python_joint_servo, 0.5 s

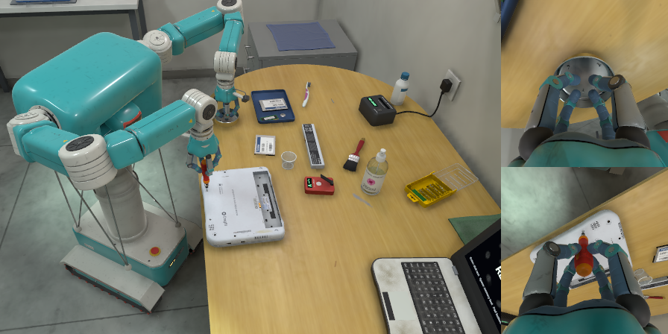R joints 110 44 -78 95 107 -88 22, 468 -75 878, 1 3 -100, 62 79 3, 17, tips 0 -15 121, 14 0 122, 0 14 122, -16 0 122. L joints 81 87 -70 140 -85 81 16, 332 292 775, 0 0 -100, 58 -82 0, 22, tips 0 17 123, 17 0 123, 0 -18 124, -17 0 123. Torso joints 250. Base. Camera 921 -764 1674, -30 65 -69, 90 44 3
right.servo_j([1.924, 0.760, -1.364, 1.652, 1.874, -1.535, 0.391])
right.gripper.move(0.017)
right.move_thumb(0.000, -0.015, 0.121)
right.move_index(0.014, 0.000, 0.122)
right.move_middle(0.000, 0.014, 0.122)
right.move_ring(-0.016, 0.000, 0.122)
left.servo_j([1.412, 1.523, -1.223, 2.442, -1.484, 1.411, 0.283])
left.gripper.move(0.022)
left.move_thumb(0.000, 0.017, 0.123)
left.move_index(0.017, 0.000, 0.123)
left.move_middle(0.000, -0.018, 0.124)
left.move_ring(-0.017, 0.000, 0.123)
torso.move(0.250)
base.move(0.000, 0.000, 0.000)

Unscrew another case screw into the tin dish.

right.servo_j([1.852, 0.745, -1.271, 1.635, 1.839, -1.611, -0.786])
right.gripper.move(0.002)
right.move_thumb(0.000, 0.014, 0.098)
right.move_index(-0.025, 0.007, 0.086)
right.move_middle(0.005, -0.025, 0.086)
right.move_ring(0.023, 0.008, 0.087)
left.servo_j([1.416, 1.524, -1.220, 2.442, -1.478, 1.414, 0.282])
left.gripper.move(0.021)
left.move_thumb(0.000, 0.018, 0.124)
left.move_middle(0.000, -0.018, 0.123)
left.move_ring(-0.018, 0.000, 0.124)
torso.move(0.249)
